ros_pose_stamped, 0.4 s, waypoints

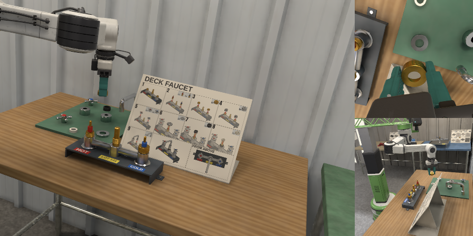R 593 -350 197, 1 0 -100, 97 26 1, 36. Base. Camera -639 -658 606, 94 2 -35, 7 -99 14
pose: {position: {x: 0.5933, y: -0.3500, z: 0.1975}, orientation: {x: 0.609, y: 0.793, z: 0.003, w: 0.002}}
gripper: {position: 0.0358}
base: {forward: 0.0000, left: 0.0000, turn_left: 0.000}

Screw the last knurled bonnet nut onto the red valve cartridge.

pose: {position: {x: 0.5041, y: -0.3505, z: 0.1929}, orientation: {x: 0.298, y: 0.955, z: 0.001, w: 0.001}}
gripper: {position: 0.0004}
base: {forward: 0.0003, left: 0.0002, turn_left: 0.000}
